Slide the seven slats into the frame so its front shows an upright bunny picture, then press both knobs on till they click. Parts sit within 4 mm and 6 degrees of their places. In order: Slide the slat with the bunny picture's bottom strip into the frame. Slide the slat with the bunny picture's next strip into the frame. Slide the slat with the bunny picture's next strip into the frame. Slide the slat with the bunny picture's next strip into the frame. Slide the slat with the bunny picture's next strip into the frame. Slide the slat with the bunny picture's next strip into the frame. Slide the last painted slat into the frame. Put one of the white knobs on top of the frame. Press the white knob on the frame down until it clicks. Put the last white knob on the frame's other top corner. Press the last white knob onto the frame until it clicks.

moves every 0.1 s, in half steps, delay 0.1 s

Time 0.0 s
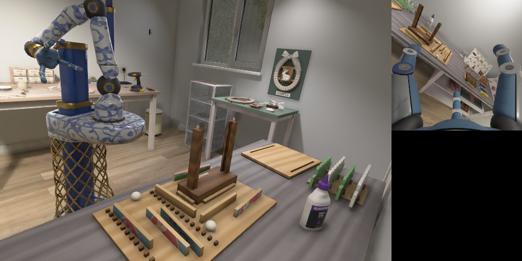C519 R369524478576515437440481422142t500418647i571541647m429541647e385465530

hold
R504500499502498501500
R518502491507494504500
R543506481513486509500
R570510474521476517500
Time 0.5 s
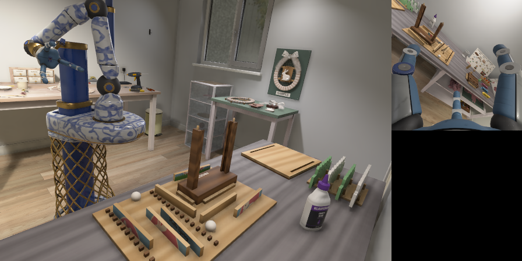C519 R376525476580523445447484417142t500418647i571541647m429541647e389464530

R593516474529470526500
R610520478532466535500
R622522485532466545500e582504562
R625522495525470556500e575512584
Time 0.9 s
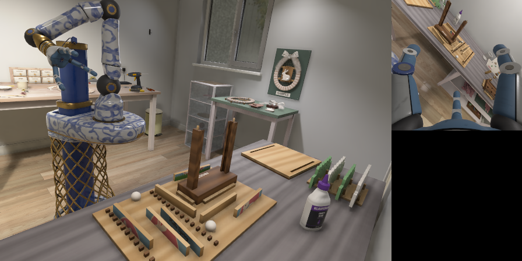C519 R400531472579556474472494404142t500418647i571541647m429541647e404464538

R621520506513474561500e565520601
R613514513503478559500e547530610
R601506516491484554500e525538613
R590496520479488547500e506542612
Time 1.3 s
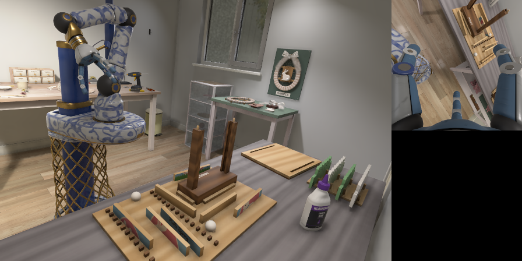C519 R420534474555582484489489401142t500418647i571541647m429541647e414470559

R578490521474490536500e491540601
R561488520475492525500e481536579
R545488515479494516500e480530559
R528490512485498508500e485520537
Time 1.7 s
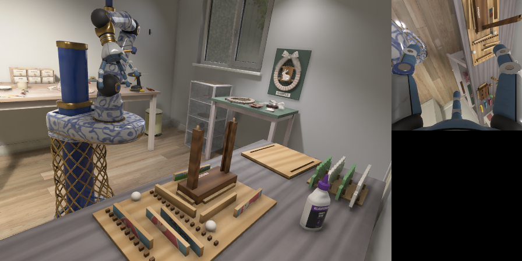C519 R434532478538588473499471404142t500418647i571541647m429541647e412477577

hold
R502498500
hold
hold
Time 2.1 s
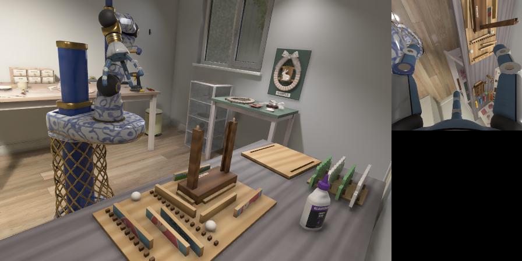C519 R435531479537588470499468405142t500418647i571541647m429541647e411478579

hold
R503502497
R514504490
R529510482501498498500
R547516474503498495500
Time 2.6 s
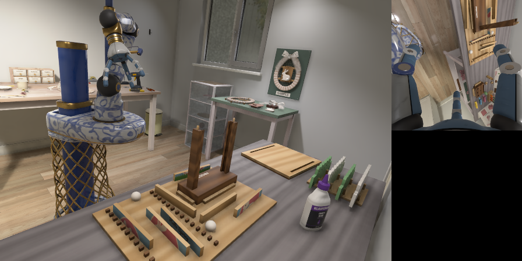C519 R438532477538588471500468405142t500418647i571541647m429541647e410477577

R566524467506498492500e482468445
R583528469508500490500e473464435
R570516482505504495500e462472448
R543498497502508500500e449484472
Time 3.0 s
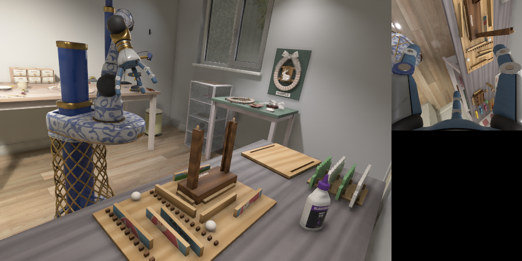C519 R454537471541588475497474404142t500418647i571541647m429541647e405470565

R522484505496512501500e443492486
R519480501494512501500e442494484
R526476497494512500500e444494475
R532474494493514496500e446494468
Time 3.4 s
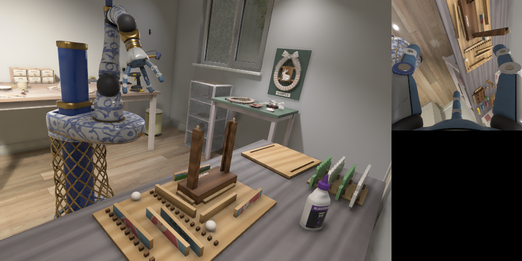C519 R459533471538587468488470405142t500418647i571541647m429541647e393468560

R538470496490514492500e450494465
R547470505491510488500e454496466
R557476531493504481500e450504475
R560484565497498472500e439510489
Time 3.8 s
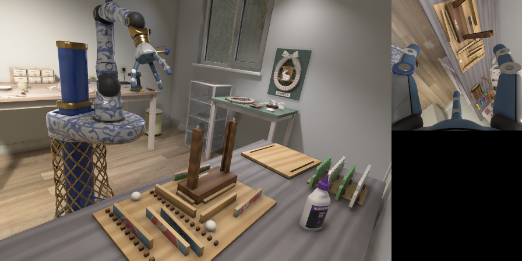C519 R468528473543582461480467408142t500418647i571541647m429541647e383468554

R555488585502494468500e432514493
R545488586504492468500e433516488
R536492577507490471500e440516482
R526492570510490475500e449514478
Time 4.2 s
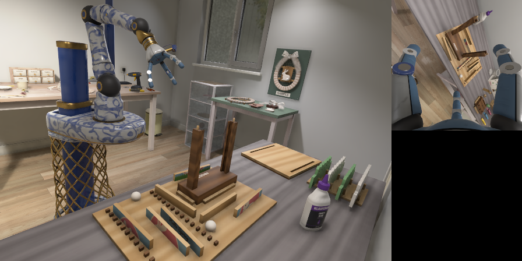C519 R479525490562571465478473406142t500418647i571541647m429541647e370471552

R519494559510492481500e459512477
R514496546509492485500e470510481
R510498531506494490500e480508485
R503498514
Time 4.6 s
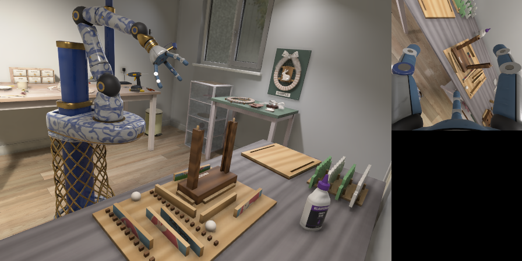C519 R483524501571565472480481404142t500418647i571541647m429541647e363473548

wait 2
R500500500
hold
B502500498
B507499493
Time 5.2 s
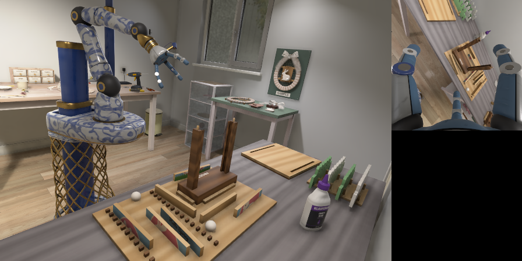C519 R483524501571565472480481404142t500418647i571541647m429541647e363473548

B515497484
B523494475
B531493468
B538491461
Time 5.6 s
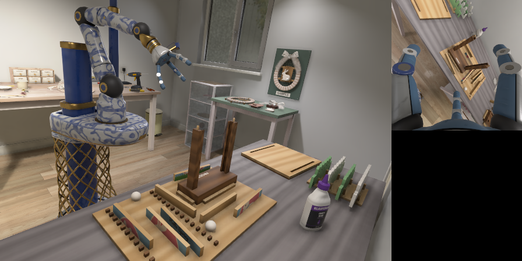C519 R488524489569565468474481405142t500418647i571541647m429541647e371473544

B543490455
B546489451
B547488449
B548488449
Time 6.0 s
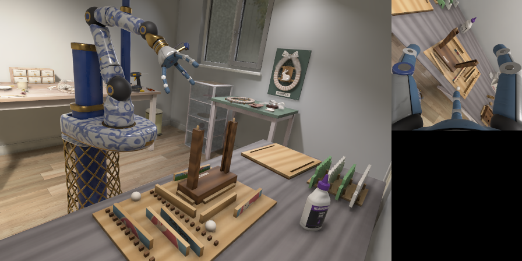C519 R497524460563565457459481411142t500418647i571541647m429541647e388473534

B547489451
B544490454
B540490458
B534492464
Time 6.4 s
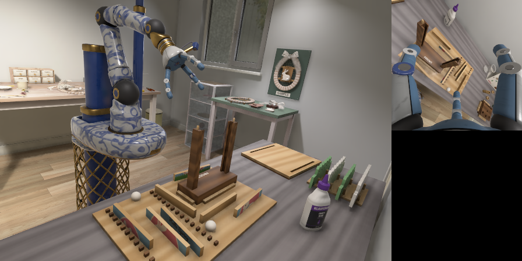C519 R501524435557565449448481417142t500418647i571541647m429541647e403473523

B527494471
B519496479
B511498488
hold
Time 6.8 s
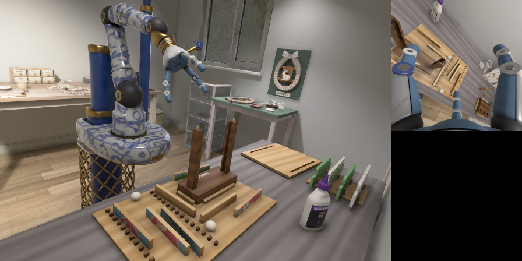C519 R501524425554565446443481420142t500418647i571541647m429541647e410473516

hold
hold
hold
hold
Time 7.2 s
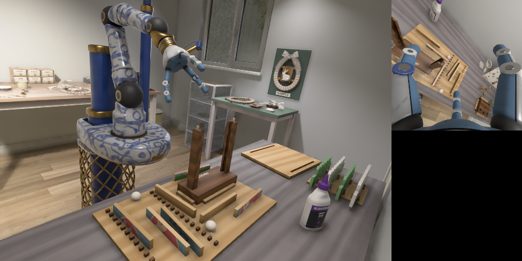C519 R501524425554565446443481420142t500418647i571541647m429541647e410473517

hold
R500502500503496505500t500502500i498499500m502499500
R500506502508490515500t500508500i493496500m507496500
R500510502513480528500t500512500i490494500m510494500
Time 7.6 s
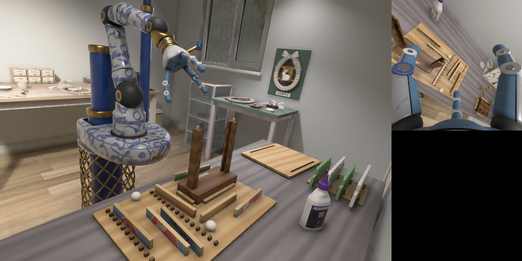C519 R501524426553569450447481418140t500422647i568539647m432539647e410472514

R501516504520472538500t500511500i491495500m509495500
R503520503524468547500t500508500i491495500m509495500
R505522503525464551500t500506500i491495500m509495500
R505522505528462553500t500505500i491495500m509495500
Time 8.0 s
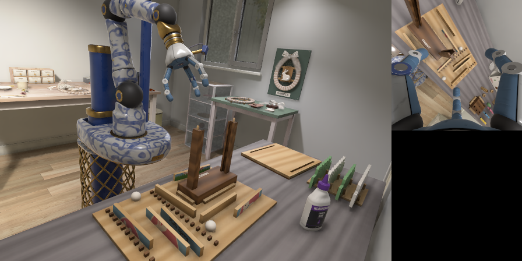C519 R501529427536590474474482405113t500434647i555532647m445532647e420466500

R503522505528462553500t500506500i491495500m509495500
R503524505525462551500t500507500i491495500m509495500
R506526507522460546500t500507500i491494500m509494500
R504522507512448530500t500508500i490494500m510494500
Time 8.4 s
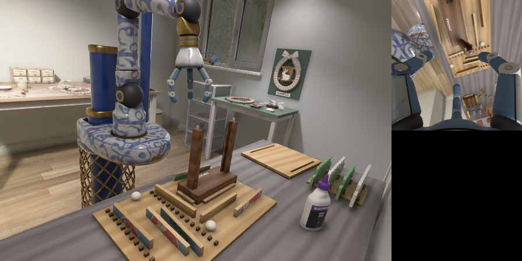C519 R501535429505600498507497400090t500443647i544526647m456526647e438464486

R500520508505436511500t500508500i490494500m510494500
R498518509500432502500t500508500i489494500m511494500
R500520506500432500500t500508500i489494500m511494500
R502520508500430500500t500511500i489494500m511494500
